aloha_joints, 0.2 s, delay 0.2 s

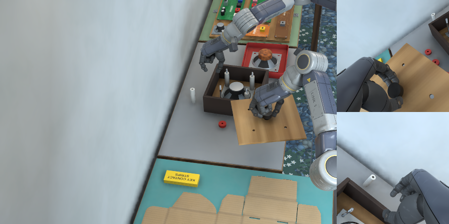R joints 31 85 -86 79 53 -69 56, 636 -135 120, 4 -1 -100, 100 -4 4, 17, tips 15 25 125, 15 69 125, 6 45 71, -10 40 65, -21 39 59. L joints 48 77 -64 124 57 -104 60, 430 164 191, 0 0 -100, -100 0 0, 24, tips 15 -27 124, 24 -66 125, 7 -66 125, -11 -43 56, -22 -42 51. Torso joints 511. Base. Camera 424 1342 1288, 19 -71 -67, -98 -17 -10
[0.841, 1.345, -1.113, 2.170, 0.998, -1.811, 1.054, 0.25, 0.015, -0.027, 0.124, 0.024, -0.066, 0.125, 0.007, -0.066, 0.125, -0.011, -0.043, 0.056, -0.022, -0.042, 0.051, 0.536, 1.487, -1.497, 1.384, 0.917, -1.211, 0.971, 0.18, 0.015, 0.025, 0.125, 0.015, 0.069, 0.125, 0.006, 0.045, 0.071, -0.010, 0.040, 0.065, -0.021, 0.039, 0.059, 0.511, 0.000, 0.000, 0.000]

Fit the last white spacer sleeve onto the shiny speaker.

[0.840, 1.347, -1.110, 2.172, 1.000, -1.813, 1.056, 0.10, 0.018, -0.049, 0.117, 0.022, -0.053, 0.121, 0.007, -0.057, 0.122, -0.011, -0.043, 0.056, -0.022, -0.042, 0.050, 0.331, 1.472, -1.481, 1.035, 1.004, -1.053, 0.730, 0.17, 0.015, 0.025, 0.125, 0.015, 0.069, 0.125, 0.006, 0.044, 0.073, -0.010, 0.041, 0.065, -0.022, 0.039, 0.060, 0.511, 0.000, 0.000, 0.000]
